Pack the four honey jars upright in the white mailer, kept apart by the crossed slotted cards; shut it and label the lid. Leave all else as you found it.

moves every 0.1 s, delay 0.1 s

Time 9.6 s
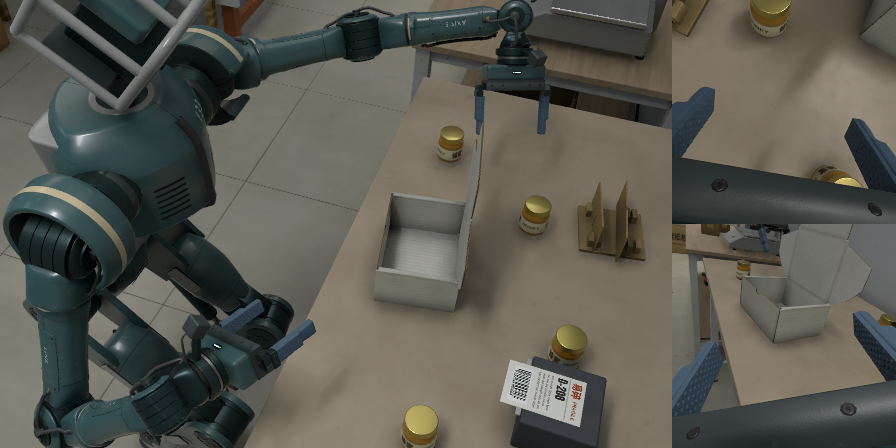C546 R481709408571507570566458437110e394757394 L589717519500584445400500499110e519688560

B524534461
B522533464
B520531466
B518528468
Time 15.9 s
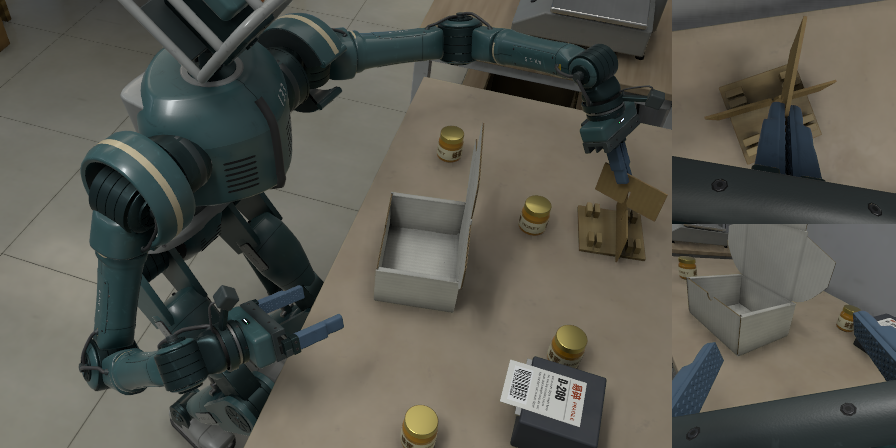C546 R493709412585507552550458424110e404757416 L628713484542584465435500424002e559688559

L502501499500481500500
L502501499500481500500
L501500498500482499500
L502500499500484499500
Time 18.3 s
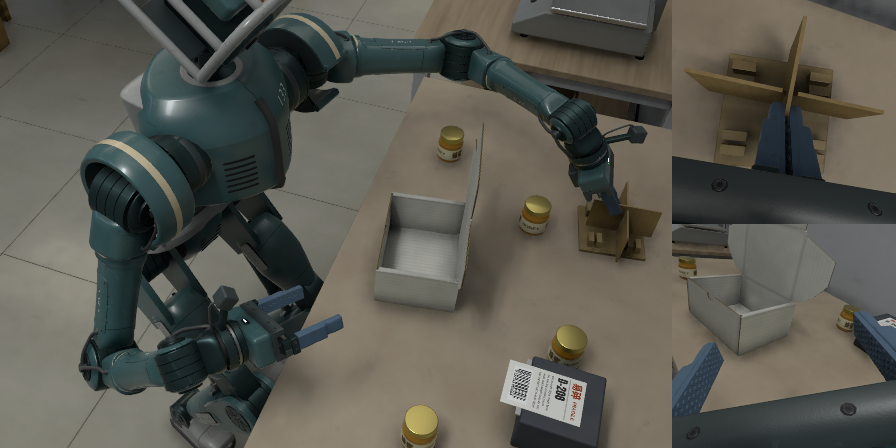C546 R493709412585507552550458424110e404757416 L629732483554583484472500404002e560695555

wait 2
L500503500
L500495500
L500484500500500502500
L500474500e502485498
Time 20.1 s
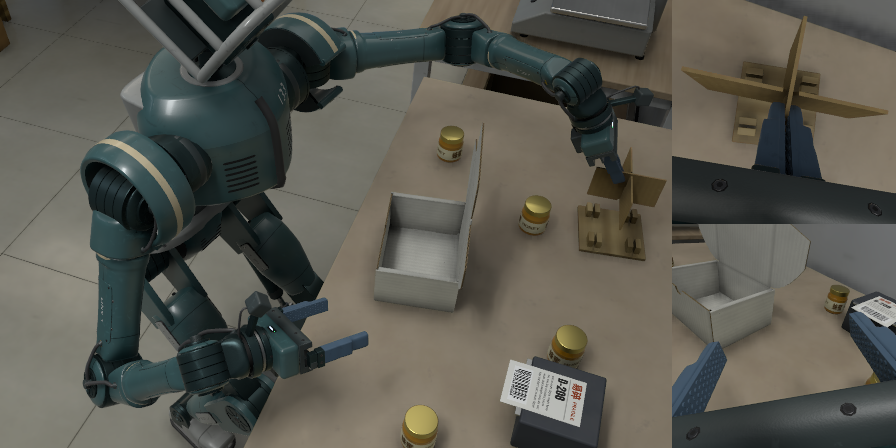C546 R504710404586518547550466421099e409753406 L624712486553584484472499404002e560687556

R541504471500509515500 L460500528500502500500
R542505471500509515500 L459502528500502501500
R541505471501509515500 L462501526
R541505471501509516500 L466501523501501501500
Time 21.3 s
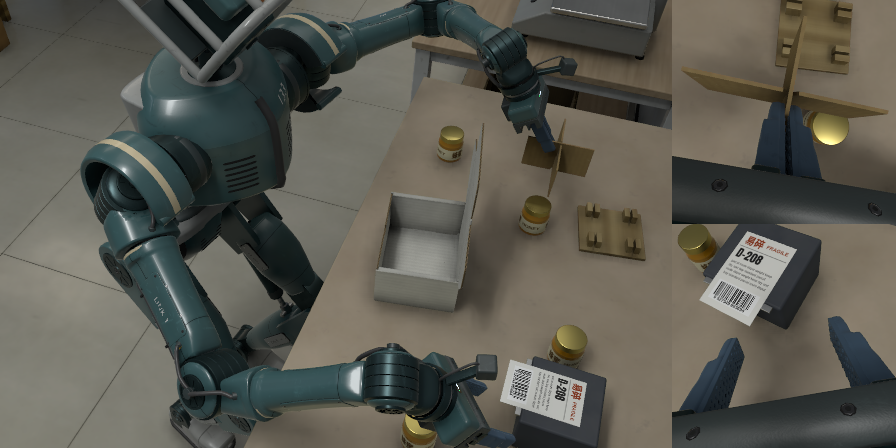C546 R556715368567572518528497404072e461713383 L598711504552584483469500405002e548687582

R525502483500506510500
R517501489500504506500
R508501494500502503500
hold
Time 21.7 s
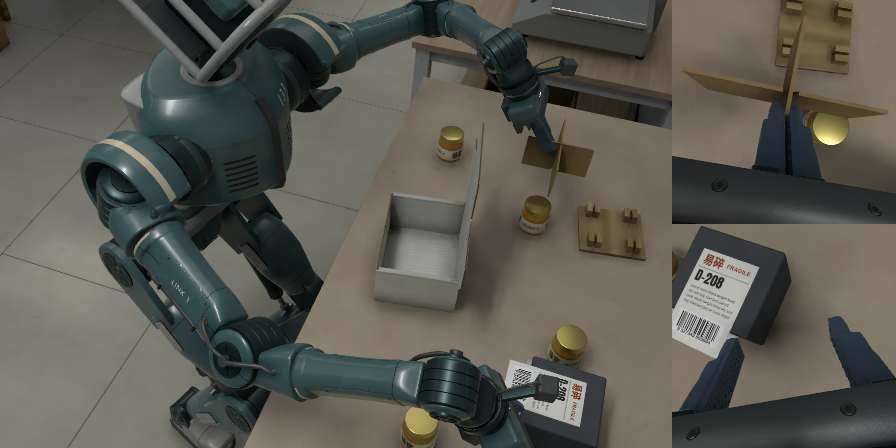C546 R564716362560579514523500403072e470701386 L598711504552584483468500405002e548687582

R501500500
hold
hold
B500500501
B497503510
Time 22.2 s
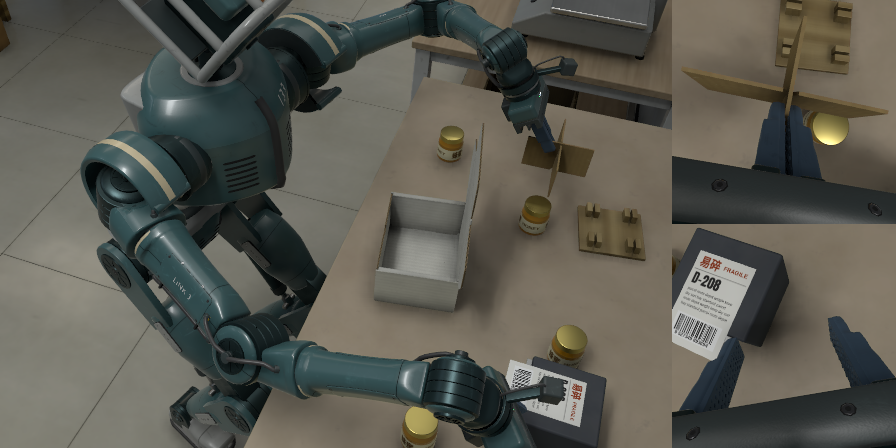C546 R565716362560579514523500403072e470701386 L598711504552584483469500405002e548687582

B491507527
B485512545
B480515558
B479516562
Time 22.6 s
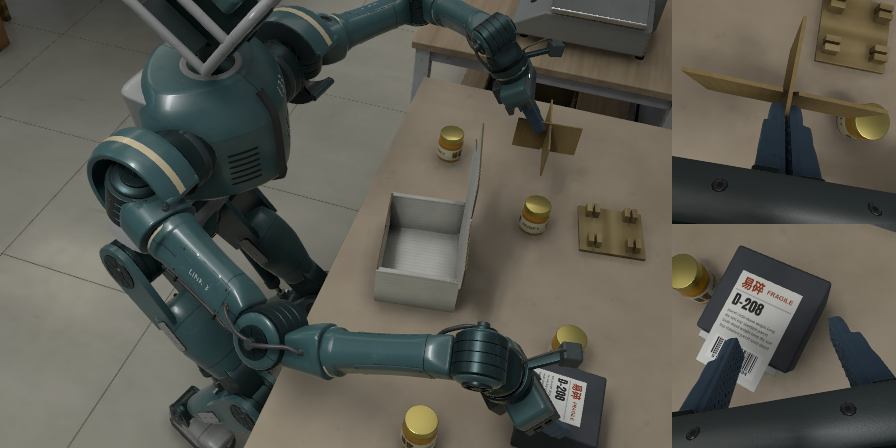C546 R575716379558579520531500405072e477701392 L595711523553584488477500403002e541687593

B480515559
B484513548
B490508531
hold
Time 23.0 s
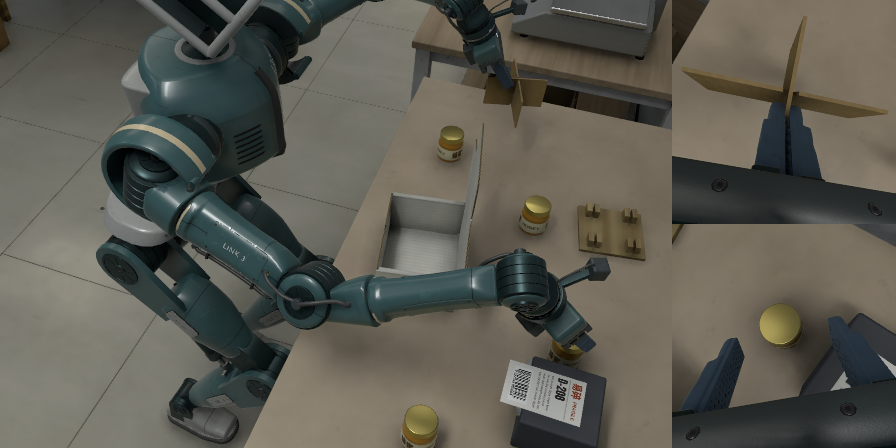C546 R589716412554579529547500412072e492701411 L585711558554584496493499400002e517687621

L500500498
hold
R500500501
hold
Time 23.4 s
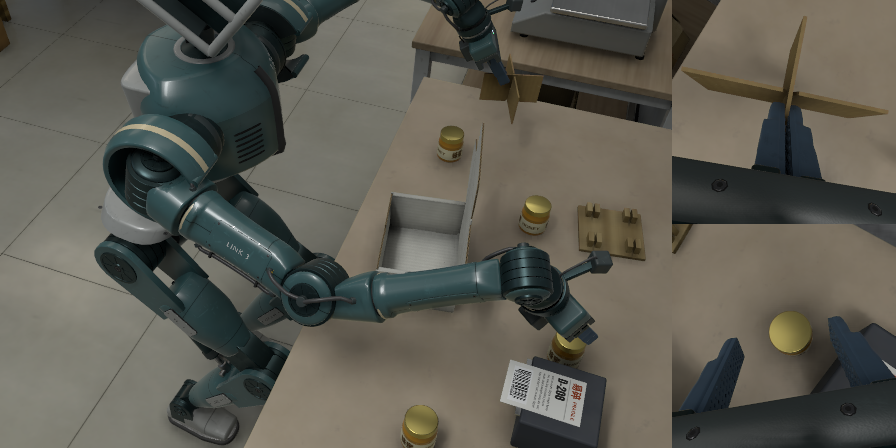C546 R589716412554579529547500412072e492701411 L585711557554584496493500400002e518687621

hold
L494500495
L486499488
L474498478500501500500
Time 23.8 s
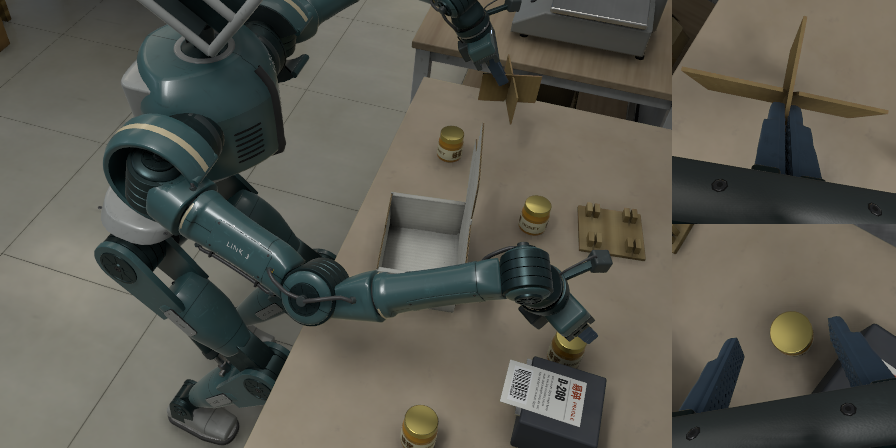C546 R589716412554579529547500412072e492701411 L583711555554584496494500400002e518687620

L465497470
L459497465500502500500
L457497463
L456498463500502500500
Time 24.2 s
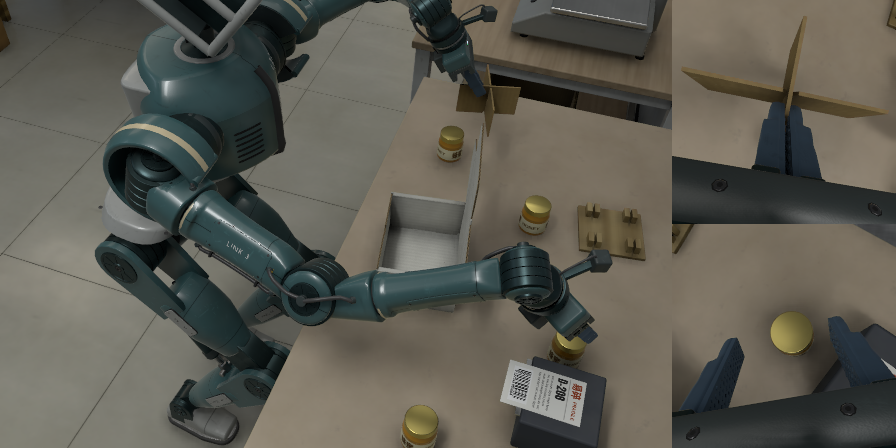C546 R589716412554579529547500412072e492701411 L569710544555584495491500400002e522687617

Re500500500 L456497462e525494469
L456497461500502501500e526486464
L457497460500502501500e525476459
L461498458500502500500e522466454
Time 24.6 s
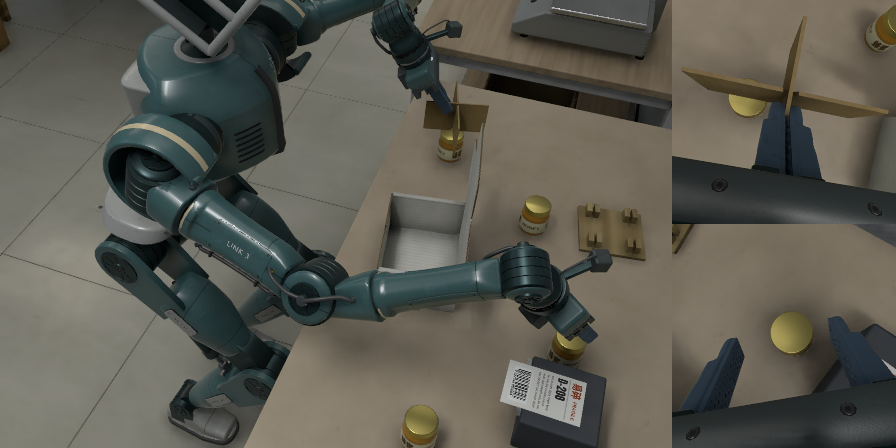C546 R589716412554579529547500412072e492701411 L549709525554584494489500401002e534681600

L465498455500502500500e517458448
L469498451e512455444
L474498448499502501500e504456441
L481499445e499463440
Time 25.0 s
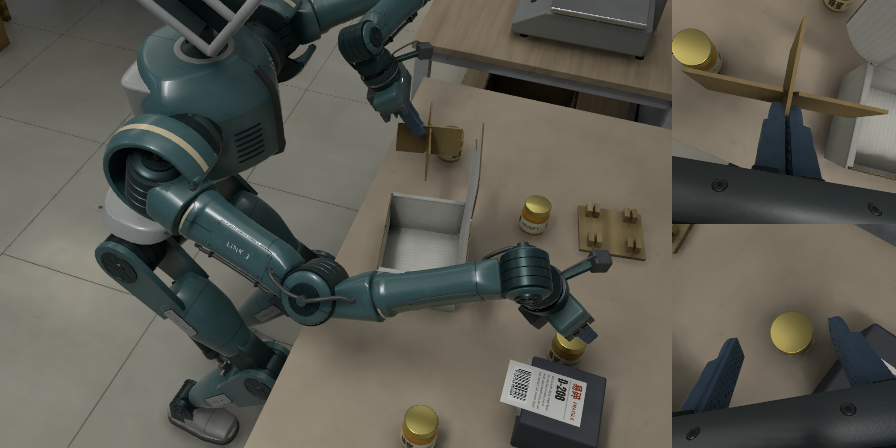C546 R589716412554579529547500412072e492701411 L537708508554584493487500401002e539668583

L485499444500502500500e498477440
L489500443500502500500e497490441
L491500443499502500500
L492500444499502500500
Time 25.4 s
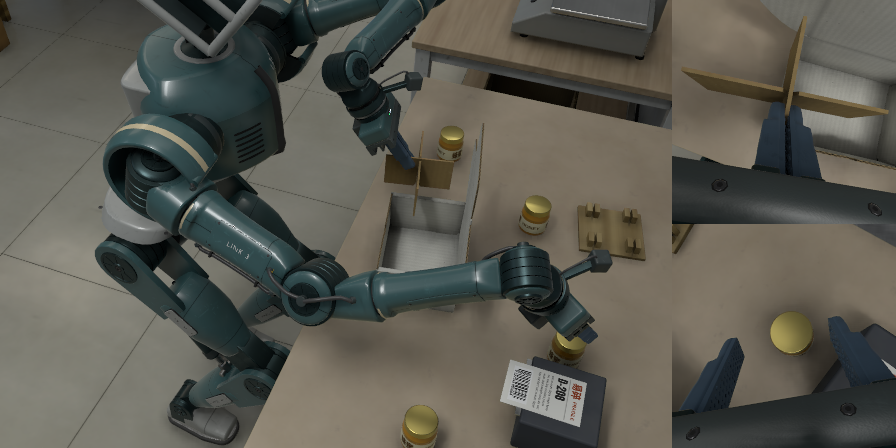C546 R589716412554579529547500412072e492701411 L531708485554584492485501401002e539657558

L492499449499502500500
L494499460499502500500
L496500473
L499500487
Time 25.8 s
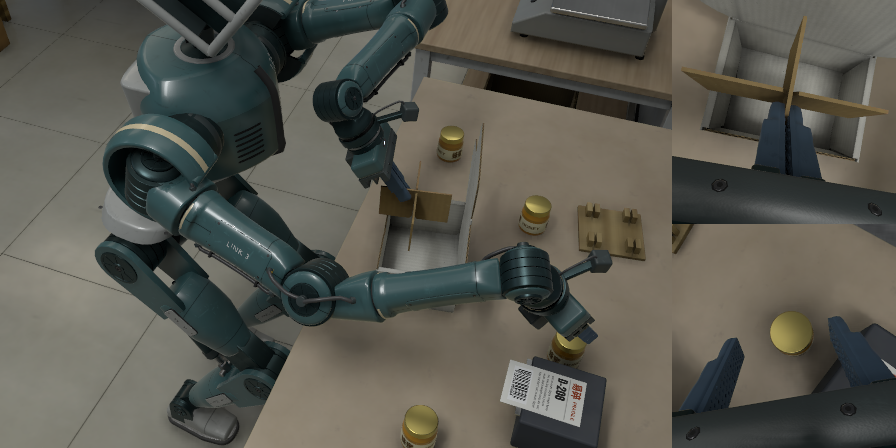C546 R589716412554579529547500412072e492701411 L528708465554584490482500402002e534657536

L500500496
hold
hold
L507504499500501500500
L513509497
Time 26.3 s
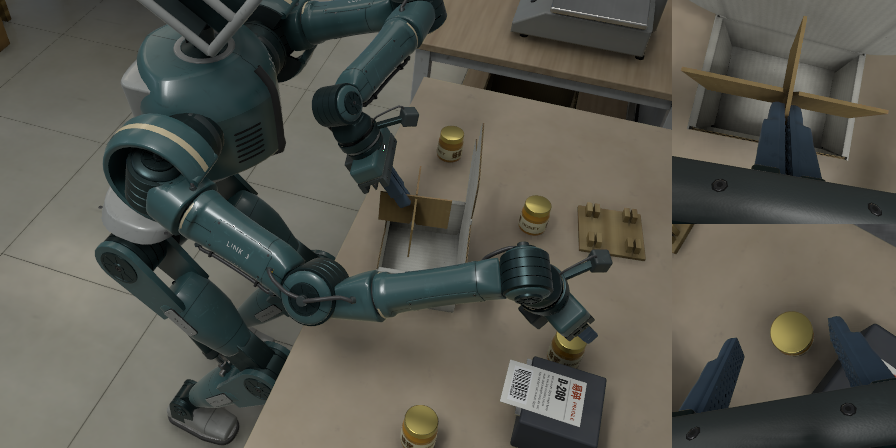C546 R589716412554579529547500412072e492701411 L528708464554584490482499402002e534657536

L515518497500501500500
L512525497
L507533499500501500500
L503537499
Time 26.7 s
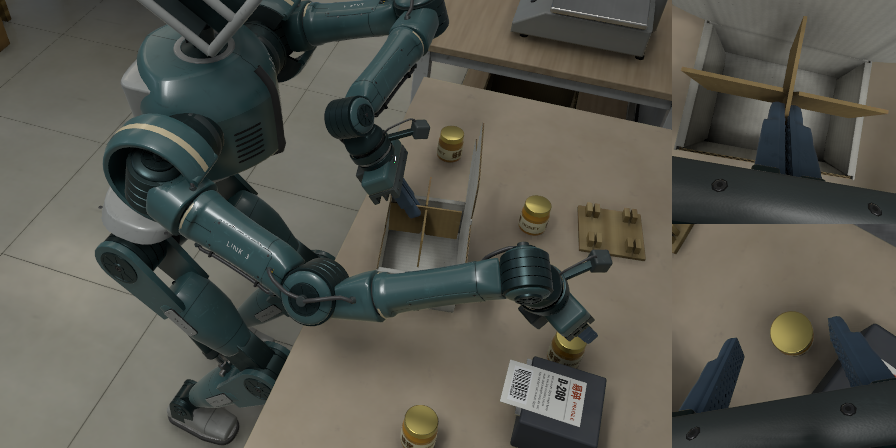C546 R589716412554579529547500412072e492701411 L533715463553584489481500402002e536661536

L500535500
L499529500
L499520500
L500514500
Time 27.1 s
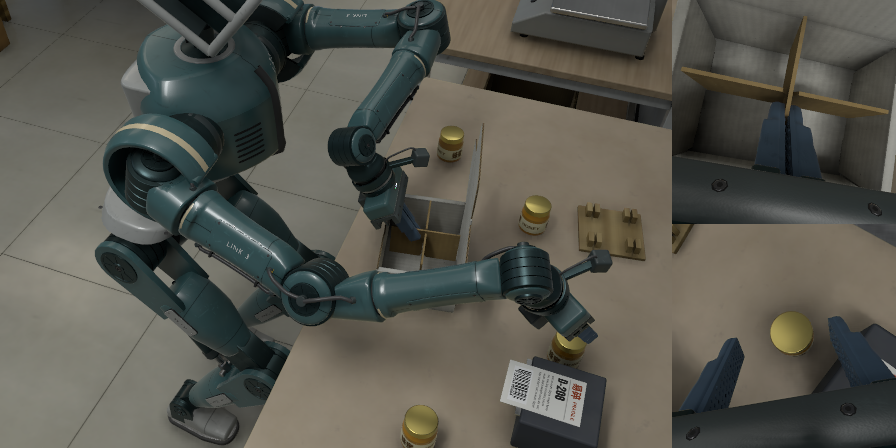C546 R589716412554579529547500412072e492701411 L534729463553584489480500402002e538669535

L500510500
L500508500
L500505500
hold
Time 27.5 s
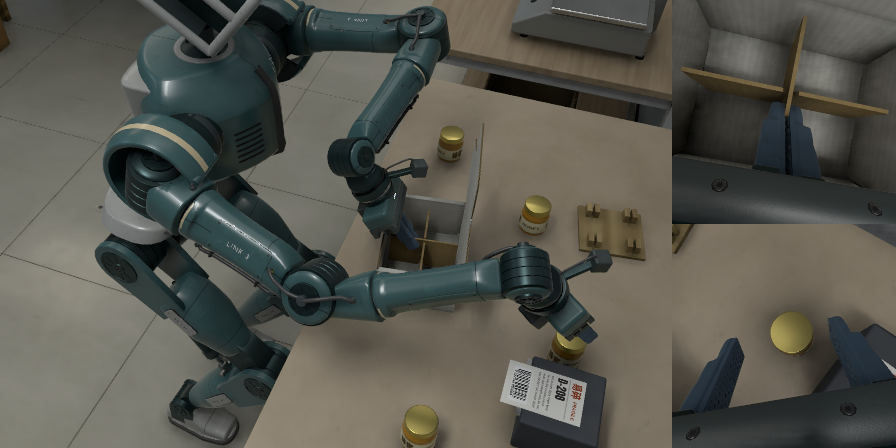C546 R589716412554579529547500412072e492701411 L534733463554584489480500402002e538671534

hold
L500501500500500500518
L500500500
hold
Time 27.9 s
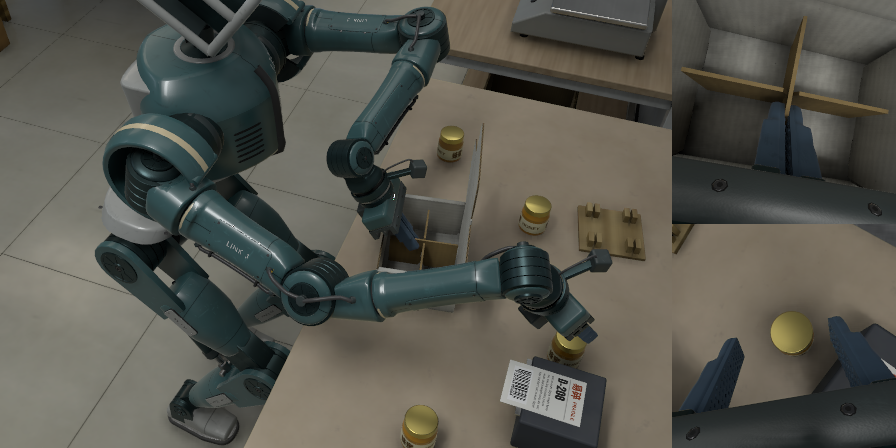C546 R589716412554579529547500412072e492701411 L534734463554583489480500402010e538671534

hold
hold
hold
hold
R502506500500500500492 L498492501
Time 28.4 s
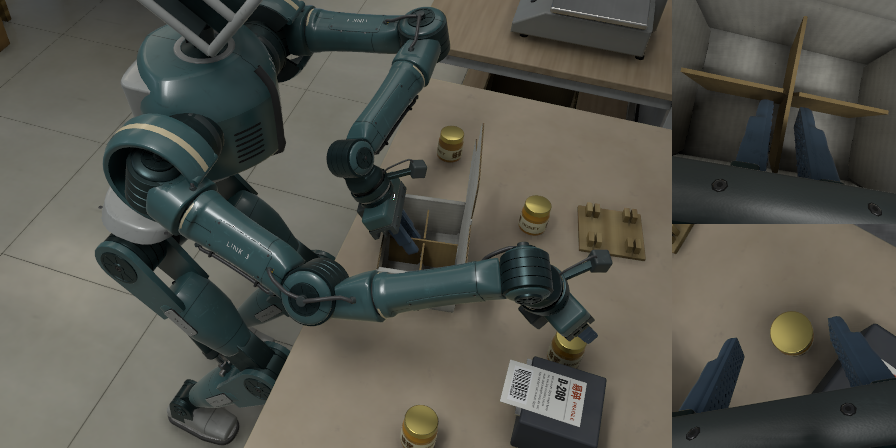C546 R589716412554579529547500412072e492701411 L534734463554584489480500402020e538671534

R505513501 L495483502
R507521503 L491473502
R509524503 L488468502e495479501
R507524502 L489471502
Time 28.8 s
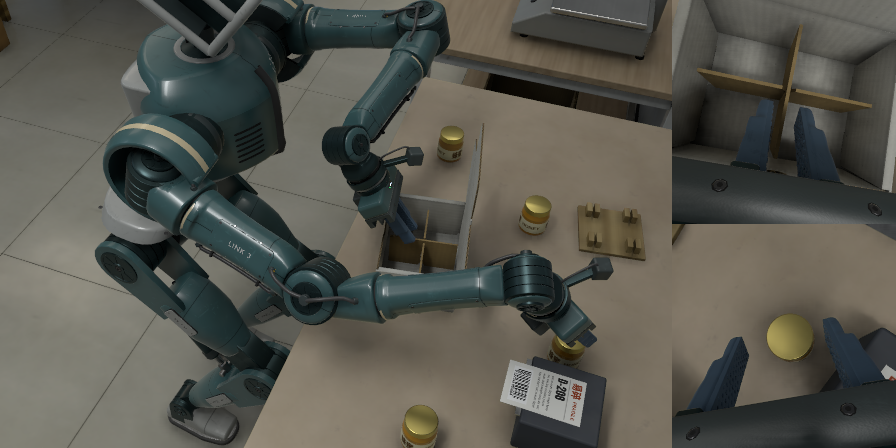C546 R592723413554579529547501412064e493703413 L531724464554583489480499402020e537665535

R505521502 L492479501
R504518502 L496490501
R503514501 L499496500
R502508500
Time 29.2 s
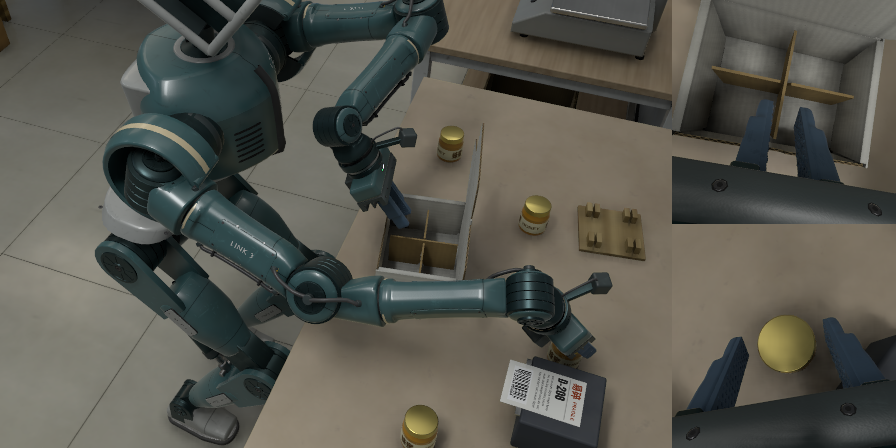C546 R593730414554579529547500412064e493704415 L528718464554583489480500402020e536662535

hold
hold
R500500500499501500460
R500500500500501500460
